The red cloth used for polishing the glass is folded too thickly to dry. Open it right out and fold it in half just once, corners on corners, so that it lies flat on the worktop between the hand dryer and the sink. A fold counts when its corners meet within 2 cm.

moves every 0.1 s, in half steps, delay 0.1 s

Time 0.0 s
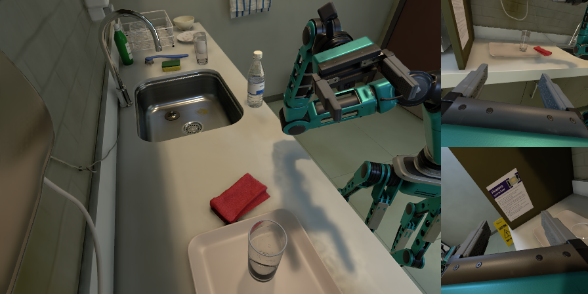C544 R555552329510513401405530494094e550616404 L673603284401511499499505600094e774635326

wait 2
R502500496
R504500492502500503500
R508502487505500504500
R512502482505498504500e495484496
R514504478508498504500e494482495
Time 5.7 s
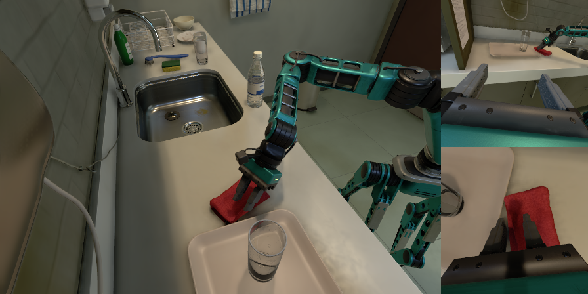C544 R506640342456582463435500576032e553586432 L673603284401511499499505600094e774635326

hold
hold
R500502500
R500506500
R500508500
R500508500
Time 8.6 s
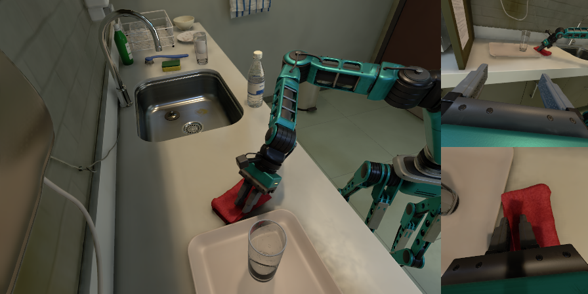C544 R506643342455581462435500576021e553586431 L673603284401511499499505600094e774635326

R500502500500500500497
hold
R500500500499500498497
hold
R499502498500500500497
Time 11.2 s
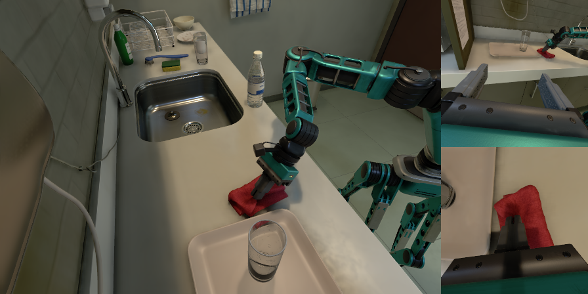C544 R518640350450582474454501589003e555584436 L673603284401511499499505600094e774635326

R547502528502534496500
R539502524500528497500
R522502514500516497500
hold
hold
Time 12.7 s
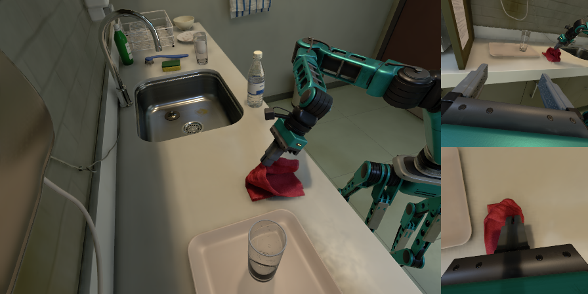C544 R524629372448584485474500596003e567583452 L673603284401511499499505600094e774635326

R484540548500496500500
R490542534500496500500
R492542523500496500500
R494538519500496500521
R496522512
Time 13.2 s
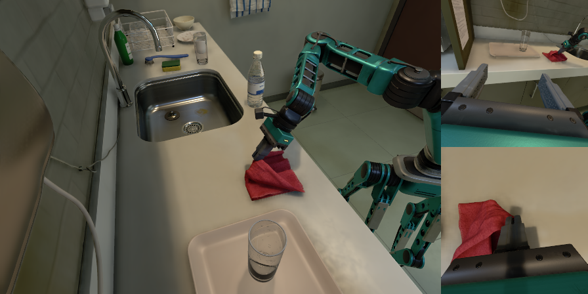C544 R520638383448584483469500595003e576582460 L673603284401511499499505600094e774635326

R500506503
hold
hold
hold
R500500503
R496502512
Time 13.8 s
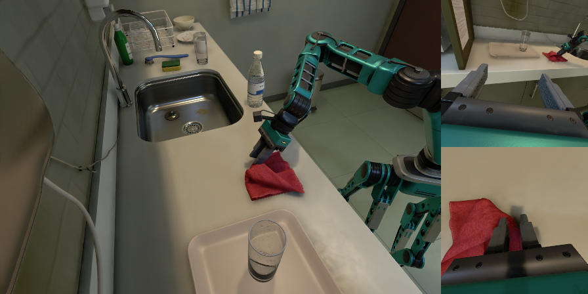C544 R519642385448584483468500595024e577582461 L673603284401511499499505600094e774635326

R493504525
R491504529
R491504529
R494504516
hold
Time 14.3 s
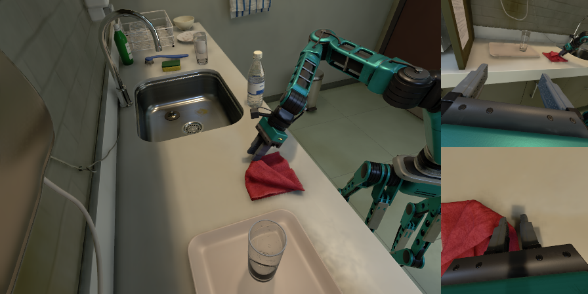C544 R518643390448584482468500595024e581581463 L673603284401511499499505600094e774635326

R500500500
hold
hold
hold
hold
R500470500e504504502
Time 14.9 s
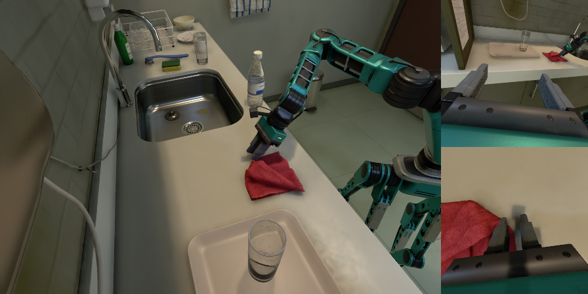C544 R517644392448584483468500595024e581581463 L673603284401511499499505600094e774635326

R504440495
R521436478
R541446457502500499500
R555462439500500497500
R563480429500502497503
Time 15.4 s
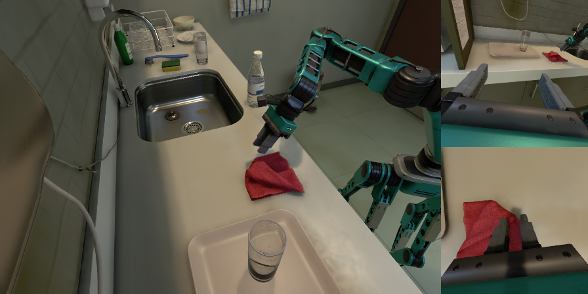C544 R523630385449584483468500595024e581580463 L673603284401511499499505600094e774635327

R564494424502502496500
R563506422502500496504
R560516422501500494500e428518428
R555520422501500494500
R548518432
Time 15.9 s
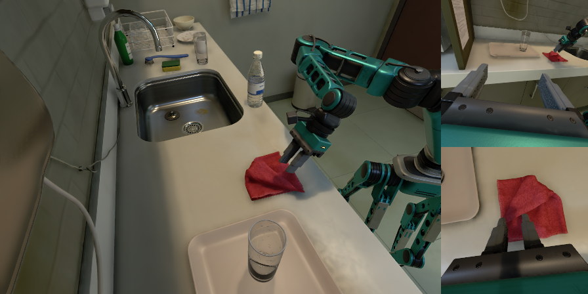C544 R541630364452586485469500595028e564580449 L673603284401511499499505600094e774635326

R538514449500500497500
R520508473
R506502491
hold
hold
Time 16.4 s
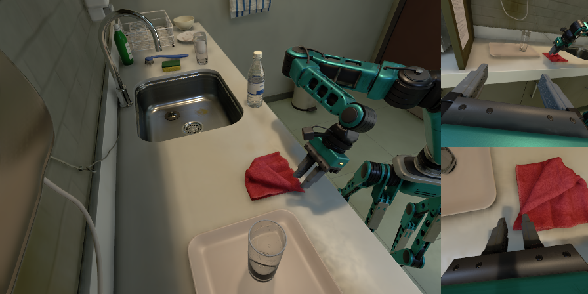C544 R547633355453587485469500595028e554583435 L673603284401511499499505600094e774635326

R497522500500498500500
R497540500
R496540501498500501500
R497530500
R500524500500500503500
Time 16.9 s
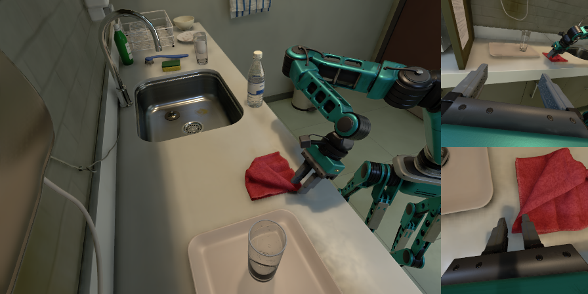C544 R547640355453587484468500595028e554583434 L673603284401511499499505600094e774635326

R502522499500498503500
hold
R501504502
hold
R500500500500500500497
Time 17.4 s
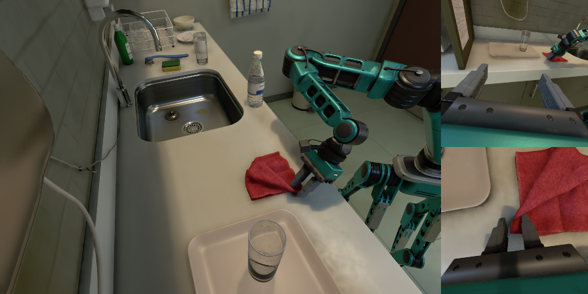C544 R547643355452586483468500595028e554583434 L673603284401511499499505600094e774635326

hold
hold
hold
R500500500500500500497
hold
R500502500500500500497
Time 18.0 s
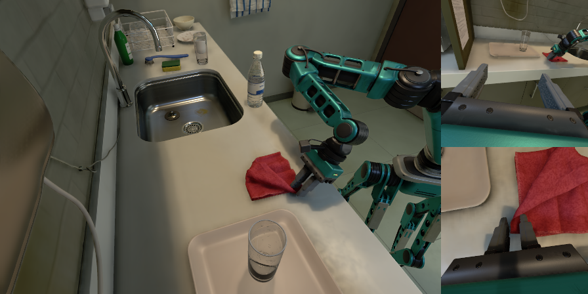C544 R547643355452586484468500595022e554583434 L673603284401511499499505600094e774635326

hold
R500500500500500500497
hold
R500500500500500500497
hold
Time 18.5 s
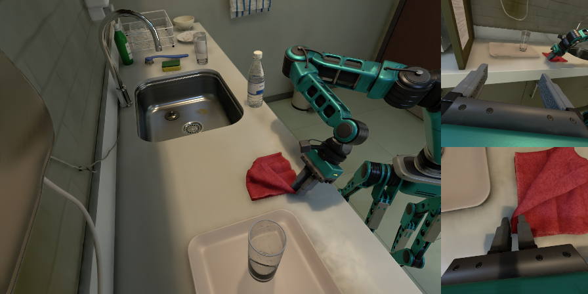C544 R547643355452586484468500595016e554583434 L673603284401511499499505600094e774635326

R500500500500500500497
hold
R500502500500500500497
hold
R500500500500500500497
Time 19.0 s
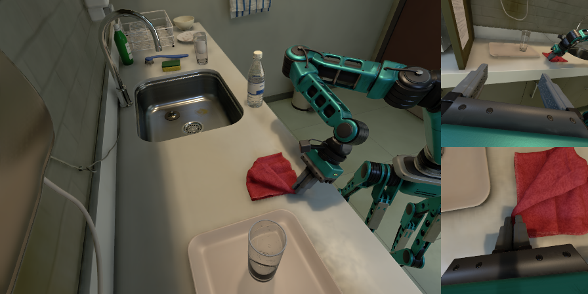C544 R547643355452586484468500595005e554583434 L673603284401511499499505600094e774635326

hold
hold
hold
R498490501499500498500
R496474505500500497507
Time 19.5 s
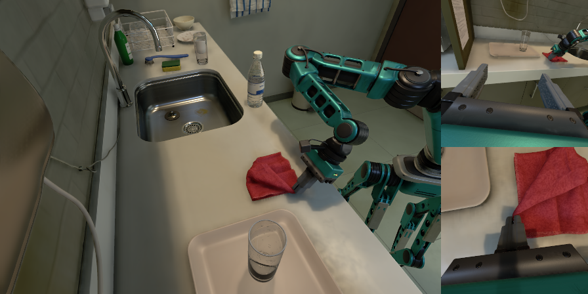C544 R547643355452586484468500595002e554583434 L673603284401511499499505600094e774635326

R497462510502500496500
R497462510502500496500
R497472507500500497500
hold
R498498501
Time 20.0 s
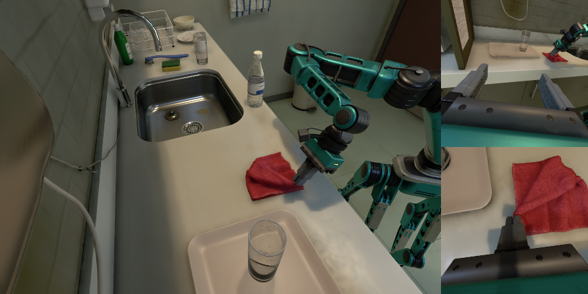C544 R546635357455588484468500595002e556582438 L673603284401511499499505600094e774635326

hold
R500500500
hold
R499492506500502500500
R492474520500504500500
R485460538500506500500e526500540
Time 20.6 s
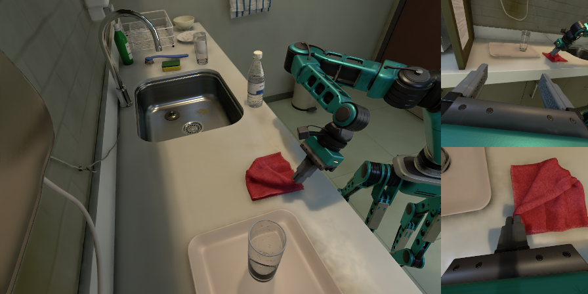C544 R546634358454588485468500595002e556582438 L673603284401511499499505600094e774635326

R481458553500508500500
R479468564500508500500
R476482570500508500500
R476498570500508500500
R478518569500508500500
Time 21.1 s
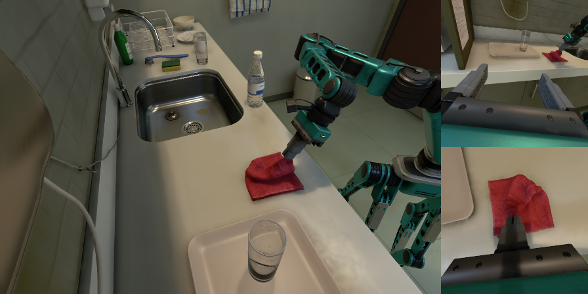C544 R540625374453588488475500597002e568580453 L673603284401511499499505600094e774635326

R479532564501508502500e557502546
R485538552501508502500
R489540540500508500500
R491540533501506502500
R492540527500504503500
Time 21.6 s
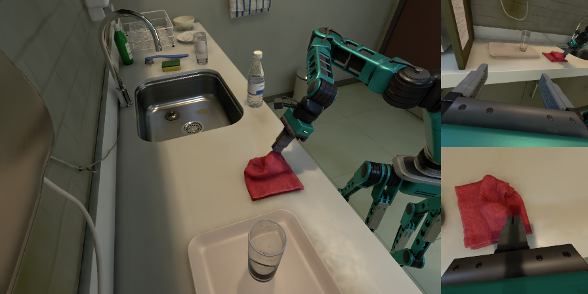C544 R535635389452587491482500598002e581580463 L673603284401511499499505600094e774635326

R494540523500504503500
R497532519498504501522
R500516510500504500500
hold
hold
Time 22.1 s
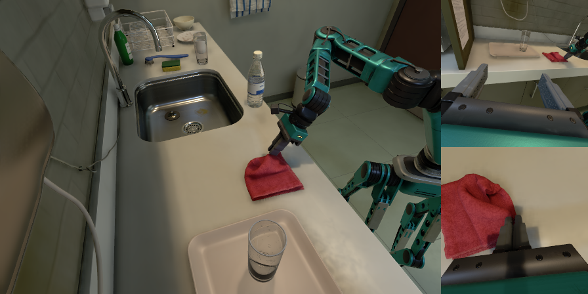C544 R534642393451587493486500599010e585580466 L673603284401511499499505600094e774635326

hold
R500500500
R498502504
R495502513
R492502523500500503500
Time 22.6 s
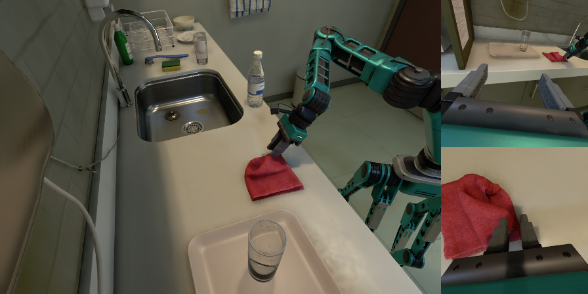C544 R534643394451587493486500599024e585580466 L673603284401511499499505600094e774635326

R491502526
R495502521500500503500e522506511
R498502511
hold
hold
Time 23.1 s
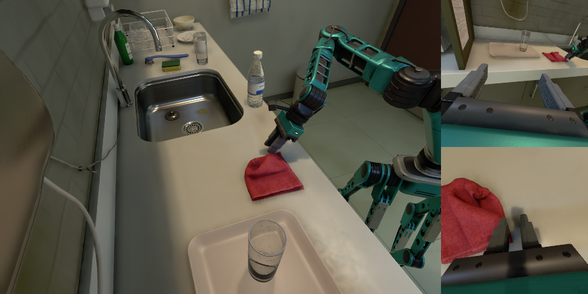C544 R532643399449586492486500599024e591580468 L673603284401511499499505600094e774635326

R500472500
R500446497500498500500
R504448488500492500500
R506462477500484500500
R509480464500476500500
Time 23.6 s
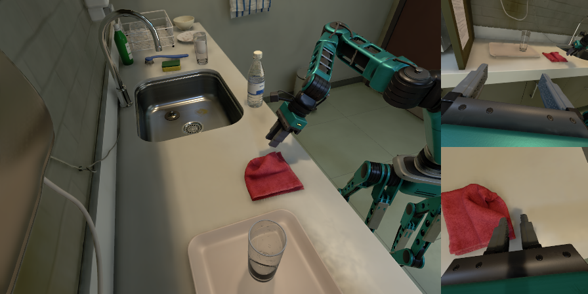C544 R533634397449586490482500598024e592578469 L673603284401511499499505600094e774635326

R513496456500470500500
R513504452500468500500
R513506452500468500500
R513504452500468500500e477512492
R514504451500468500500e475510488
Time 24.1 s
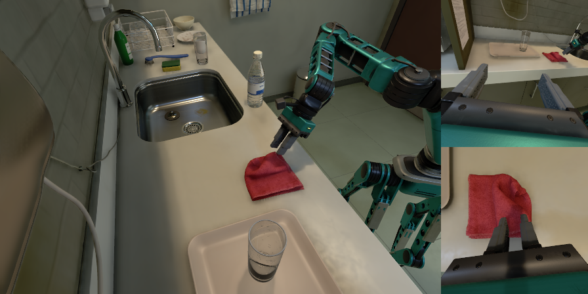C544 R536633385454586477455500589024e588577467 L673603284401511499499505600094e774635326

R514504451500468500500e474504487
R513504452500466500500
R513504452500466500500
R513504452500468500500
R513504452500468500500
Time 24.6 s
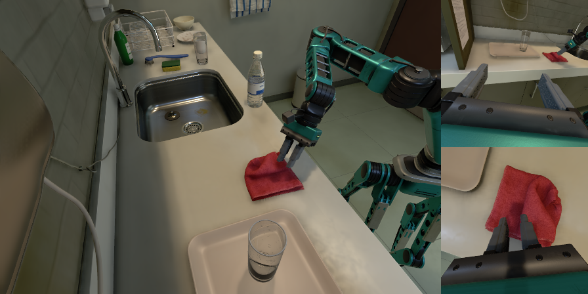C544 R540634372463586464429499571024e580579463 L673603284401511499499505600094e774635326

R513504452500468500503
R511504456500472500500
R511502463500476500500
R507500478497484500500
R503500493
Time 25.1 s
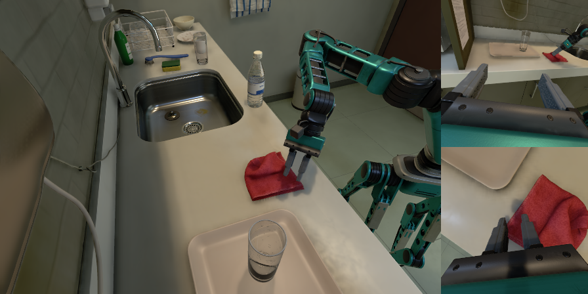C544 R543635361473586456414499551027e572579457 L673603284401511499499505600094e774635326

R501500502500500500500
hold
R500500500
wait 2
R500520500
R502536499e495506496
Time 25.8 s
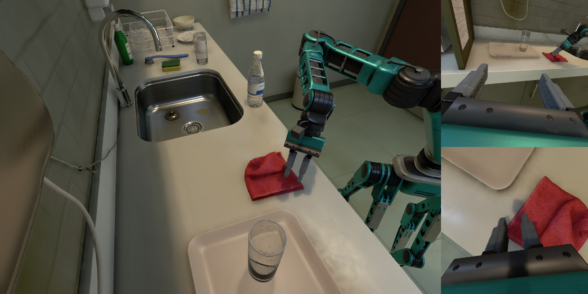C544 R543635360474586455413500549027e572580456 L673603284401511499499505600094e774635326

R502534499e495508496
R502526499
R501522502
R500520500
R500512500
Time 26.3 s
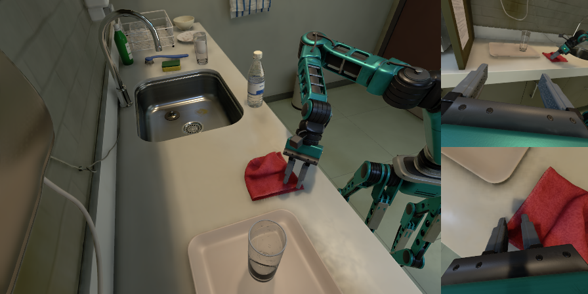C544 R544643360474586455413500549027e571580455 L673603284401511499499505600094e774635326

R500504500
R501502502500500500497
hold
hold
R500502500502500499497
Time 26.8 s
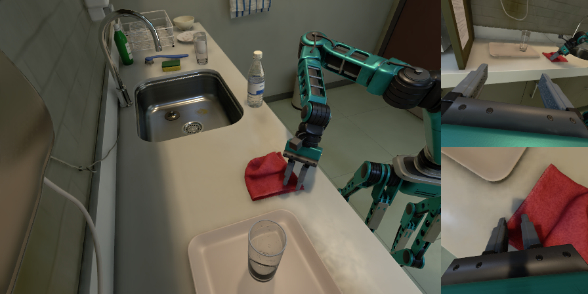C544 R544644360474585455413500549026e570580455 L673603284401511499499505600094e774635326

R498502501502502499497
hold
R498502501500500500497
hold
R498502501500500500497
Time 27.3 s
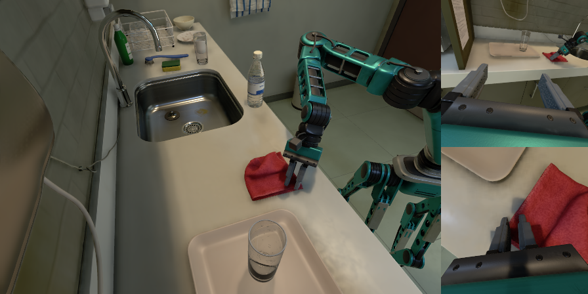C544 R544644360475586455413500550018e570580455 L673603284401511499499505600094e774635326

hold
R500502500500500500497
hold
R498502501501500502497
hold
